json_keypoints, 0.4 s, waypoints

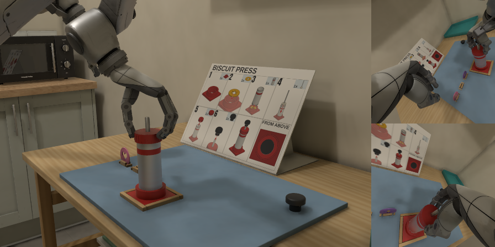R 543 4 166, -1 0 -100, 82 -57 -1, 50, tips 13 17 134, 25 83 136, 7 83 136, -11 77 132. L 561 277 275, 0 0 -100, -87 50 0, 14, tips 16 -35 134, 25 -66 135, 7 -66 135, -11 -66 131. Camera 158 -695 365, 55 80 -23, 82 -57 -2
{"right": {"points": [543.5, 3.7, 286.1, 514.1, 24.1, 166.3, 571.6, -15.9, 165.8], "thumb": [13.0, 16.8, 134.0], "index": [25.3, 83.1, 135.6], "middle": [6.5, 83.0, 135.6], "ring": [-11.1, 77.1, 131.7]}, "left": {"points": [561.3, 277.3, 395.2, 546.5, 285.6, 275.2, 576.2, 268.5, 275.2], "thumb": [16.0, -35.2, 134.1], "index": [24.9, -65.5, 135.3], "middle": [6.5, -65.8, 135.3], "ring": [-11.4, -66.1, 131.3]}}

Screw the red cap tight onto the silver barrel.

{"right": {"points": [542.6, 2.9, 285.0, 540.0, 31.1, 165.1, 543.8, -24.2, 164.8], "thumb": [14.0, 45.7, 128.1], "index": [23.3, 65.8, 132.4], "middle": [6.5, 72.4, 132.9]}, "left": {"points": [561.4, 276.9, 395.2, 546.6, 285.2, 275.1, 576.5, 267.9, 275.2], "thumb": [15.9, -35.3, 134.1], "middle": [6.5, -65.3, 135.5], "ring": [-11.4, -66.7, 131.3]}}
